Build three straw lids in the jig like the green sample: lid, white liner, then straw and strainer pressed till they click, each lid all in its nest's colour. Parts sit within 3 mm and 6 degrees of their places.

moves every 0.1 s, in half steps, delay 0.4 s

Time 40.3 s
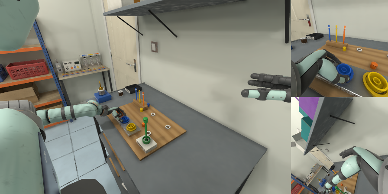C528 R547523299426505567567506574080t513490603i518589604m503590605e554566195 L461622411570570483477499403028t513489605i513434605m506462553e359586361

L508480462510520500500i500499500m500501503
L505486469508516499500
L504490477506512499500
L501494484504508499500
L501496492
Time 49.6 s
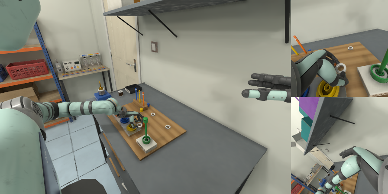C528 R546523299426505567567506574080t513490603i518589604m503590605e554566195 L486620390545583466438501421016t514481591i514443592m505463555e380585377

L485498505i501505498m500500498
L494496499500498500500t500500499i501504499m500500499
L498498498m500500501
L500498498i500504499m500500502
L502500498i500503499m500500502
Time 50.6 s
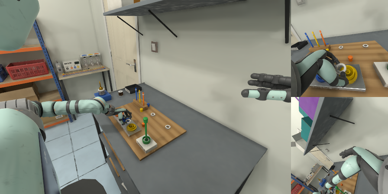C528 R546523299426505567567506574080t513490603i518589604m503590605e554566195 L472619395549583474453500412016t514482590i514443592m505463556e366579371

L500506498
hold
hold
Lt500497499i500503499
Li500504499
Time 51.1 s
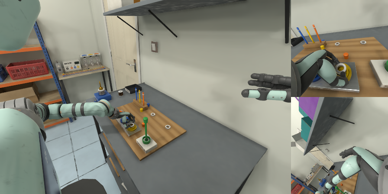C528 R547523299426505567567506574080t513490603i518589604m503590605e554566195 L476624393547583470453495412016t514482590i515443591m505463556e371584373

Lt500496499m500500499
Lt499498499i500503500
L498498498t500500499i500501500m501500500
Lt500501500i500499500m500500501
Lt500502500i500499500
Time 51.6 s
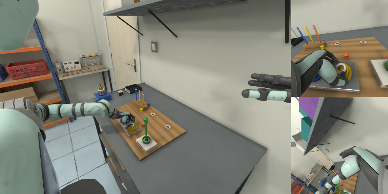C528 R547523299426505567567506574080t513490603i518589604m503590605e554566195 L476625393547583471453495412016t515481591i514443591m505463556e371584373

Lt500503500i500498500
L500494498t500503500i500497500
L500488498t498507500i499490500m500500502
L500474500t498512505i498485504m500501504
L512466502t499508503i499488504m500501504
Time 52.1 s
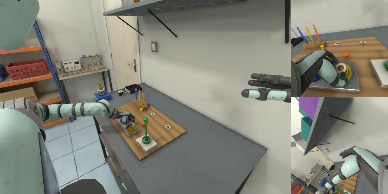C528 R547523299426505567567506574080t513490603i518589604m503590605e554566195 L476625393547583470453495412018t515483591i514442591m505463556e371584373

L547470504500500498500i499494503m500500504
L578480507499500496500t500501500
L593488509501500496500
L595498511501500496500
L593504509501500494500
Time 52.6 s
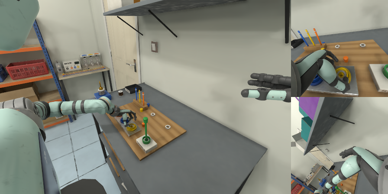C528 R546523299426505567567506574080t513490603i518589604m503590605e554566195 L479620394547583470453495412036t513494594i513427595m505464560e372582375

L591510509501500494500
L589516510501500494500
L583520509501498494500
L566522507501498496500
L549520504501500496500
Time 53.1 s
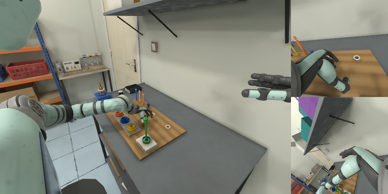C528 R547523299426505567567506574080t513490603i518589604m503590605e554566195 L504619397550581470453497412037t513495594i513427595m505463562e395591379

L531516503
L516510501
hold
hold
L498498500
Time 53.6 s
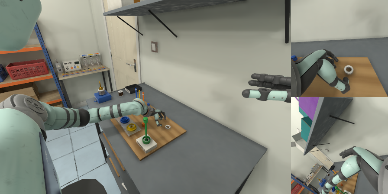C528 R547523299426505567567506574080t513490603i518589604m503590605e554566195 L523625399553579470452499412037t513495594i513427595m505463562e415596377

hold
L504506497t500496497i500505496
L514524490502498498500t501490496i501510496
L522532484t501488497i501511497
L520528487502500498500t501489498i501510499
L513516492t500496499i501505500
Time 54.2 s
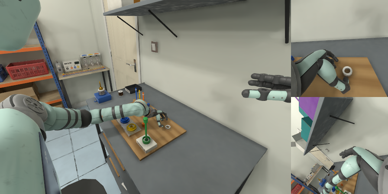C528 R547523299426505567567506574080t513490603i518589604m503590605e554566195 L525626399554579470453499412037t513495594i513427595m505463562e417597377

L503506495t500499500i501505500
Li500501500
L500502498t499504501i500502500
Lt499501500i500504499m500500498
Lt499500500m500500497
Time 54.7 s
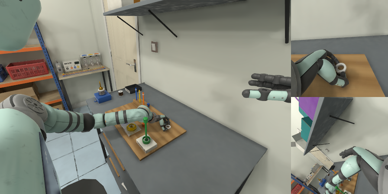C528 R547523299426505567567506574080t513490603i518589604m503590605e554566195 L530633396555579472453501412018t514482590i514440591m505463562e421600373

Lt500498500i501506499
Lt500497500m500500497
Lt500497500
Lm500500497
Li501506498
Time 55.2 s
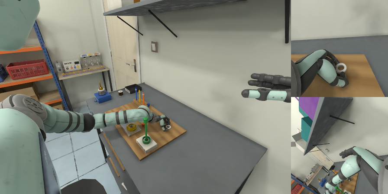C528 R547523299426505567567506574080t513490603i518589604m503590605e554566195 L530633396555579472453501412017t514482589i514442591m505463560e422600373

L500498498
L500486498m500500498
L488466502500498500500
L457446507500492498500t499499499i500504498m500500498
L427440512500486498500t499500499i500503499
L412448517498484498500i500504499m500500501
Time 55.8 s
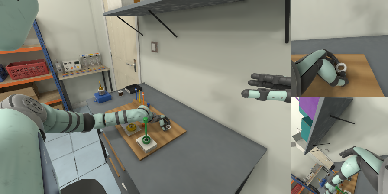C528 R547523299426505567567506574080t513490603i518589604m503590605e554566195 L530633396555579472453501412016t514481590i514442592m505463556e422601373

L404460518498486498500t500499499
L402472518500486498500t501498499
L402482520500486500500t501497499i501504498
L400490521498486500500t500497499i501505498m500500499
L398496519498484498500
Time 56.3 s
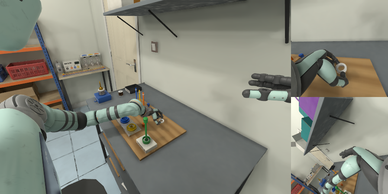C528 R547523299426505567567506574080t513490603i518589604m503590605e554566195 L517621399558578476461501408016t514482590i514443592m505463554e409599375

L398500519500484498500m500499498
L398502519500486500500
L398504519500486500500
L406506518500486498500e426470468
L421506515500488500500e441474471
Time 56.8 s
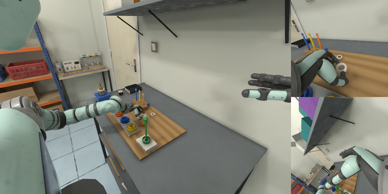C528 R547523299426505567567506574080t513490603i518589604m503590605e554566195 L490617405562577484474500403016t515481591i514443592m505463555e385596372

L439502512500490500500
L459500507500492500500
L476498504t499500499i500503499
L488498500m500501502
L496498499m500501503
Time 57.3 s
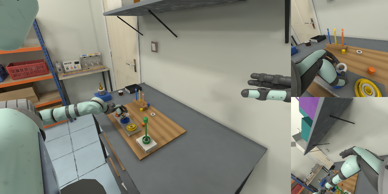C528 R546523299426505567567506574080t513490603i518589604m503590605e554566195 L465619410564576492487500401016t514481591i514443592m505462553e364588364

Lt500499499
hold
L504502497
L515512495498500500500
L522518496
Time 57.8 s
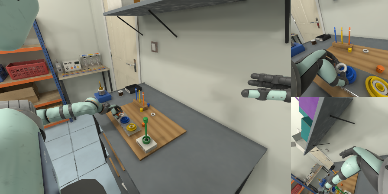C528 R547523299426505567567506574080t513490603i518589604m503590605e554566195 L459619411564576494490500400016t514482591i514443592m505463555e360587361

L518518497
L512516496
L504510497
L498504500
hold
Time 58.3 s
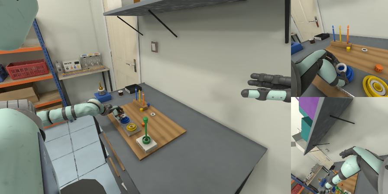C528 R546523299426505567567506574080t513490603i518589604m503590605e554566195 L462622411564576493490499400016t514482590i514443592m505463556e363590362

hold
hold
L500498498i500502500
Lt500499500i500501500
Lt500501500i500499500
